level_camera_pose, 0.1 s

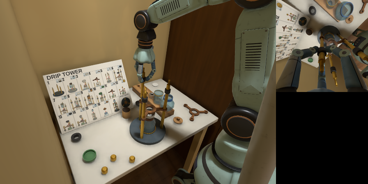R 39 377 667, 0 100 0, 62 0 -78, 20, tips 0 -18 146, 15 9 146, -15 8 147. Base. Camera 659, 2 56 83, 100 -4 0
R510594417500600500562500422020t500500500i500500500m500500500 B500500500

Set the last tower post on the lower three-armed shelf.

R509595416500600500562500422005t500515493i482489489m519490489
